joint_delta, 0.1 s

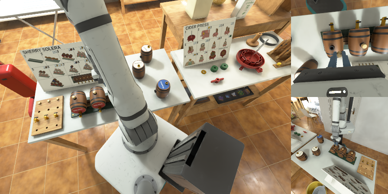R joints 22 24 133 1 22 17, 407 -142 187, 0 0 -100, 64 77 1, 16. Torso joints 600. Base. Head -55 61. Camera -39 96 833, 28 -40 -87, -82 -57 0

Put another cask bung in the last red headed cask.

R533496516490489476484 B500500500
